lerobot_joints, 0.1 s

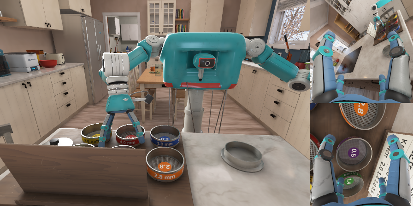R joints 52 42 -28 76 56 -88 58, 610 -314 114, 32 12 -94, 82 -54 21, 126, tips 0 -73 123, 72 0 123, 0 72 123, -72 0 123. L joints 9 54 30 103 -54 76 -139, 415 401 339, 47 -88 -9, -88 -47 -3, 126, tips 0 73 123, 73 0 123, 0 -73 123, -73 0 123. Torso joints 546. Base. Camera 1006 -192 375, -93 -7 -35, -7 100 0
{"right_j1.pos": 52.1, "right_j2.pos": 42.4, "right_j3.pos": -28.0, "right_j4.pos": 76.2, "right_j5.pos": 56.4, "right_j6.pos": -87.9, "right_j7.pos": 57.8, "right_grip.pos": 100, "right_thumb_x.pos": 0.0, "right_thumb_y.pos": -72.6, "right_thumb_z.pos": 123.2, "right_index_x.pos": 72.4, "right_index_y.pos": 0.0, "right_index_z.pos": 123.3, "right_middle_x.pos": 0.0, "right_middle_y.pos": 72.4, "right_middle_z.pos": 123.3, "right_ring_x.pos": -72.4, "right_ring_y.pos": 0.0, "right_ring_z.pos": 123.3, "left_j1.pos": 9.0, "left_j2.pos": 54.4, "left_j3.pos": 30.2, "left_j4.pos": 102.5, "left_j5.pos": -54.3, "left_j6.pos": 76.1, "left_j7.pos": -138.7, "left_grip.pos": 100, "left_thumb_x.pos": 0.0, "left_thumb_y.pos": 72.7, "left_thumb_z.pos": 123.1, "left_index_x.pos": 72.8, "left_index_y.pos": 0.0, "left_index_z.pos": 123.1, "left_middle_x.pos": 0.0, "left_middle_y.pos": -72.8, "left_middle_z.pos": 123.1, "left_ring_x.pos": -72.8, "left_ring_y.pos": 0.0, "left_ring_z.pos": 123.1, "t1.pos": 545.8, "forward.pos": 0.0, "left.pos": 0.0, "turn_left.pos": 0.0}

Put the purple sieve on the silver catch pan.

{"right_j1.pos": 53.5, "right_j2.pos": 40.7, "right_j3.pos": -30.2, "right_j4.pos": 71.6, "right_j5.pos": 54.0, "right_j6.pos": -86.7, "right_j7.pos": 56.4, "right_grip.pos": 100, "right_thumb_x.pos": 0.0, "right_thumb_y.pos": -72.5, "right_thumb_z.pos": 123.2, "right_index_x.pos": 72.3, "right_index_y.pos": 0.0, "right_index_z.pos": 123.3, "right_middle_x.pos": 0.0, "right_middle_y.pos": 72.3, "right_middle_z.pos": 123.3, "right_ring_x.pos": -72.3, "right_ring_y.pos": 0.0, "right_ring_z.pos": 123.3, "left_j1.pos": 9.0, "left_j2.pos": 54.4, "left_j3.pos": 30.3, "left_j4.pos": 102.6, "left_j5.pos": -54.3, "left_j6.pos": 76.1, "left_j7.pos": -138.6, "left_grip.pos": 100, "left_thumb_x.pos": 0.0, "left_thumb_y.pos": 72.7, "left_thumb_z.pos": 123.1, "left_index_x.pos": 72.8, "left_index_y.pos": 0.0, "left_index_z.pos": 123.1, "left_middle_x.pos": 0.0, "left_middle_y.pos": -72.8, "left_middle_z.pos": 123.1, "left_ring_x.pos": -72.8, "left_ring_y.pos": 0.0, "left_ring_z.pos": 123.1, "t1.pos": 545.8, "forward.pos": 0.0, "left.pos": 0.0, "turn_left.pos": 0.0}
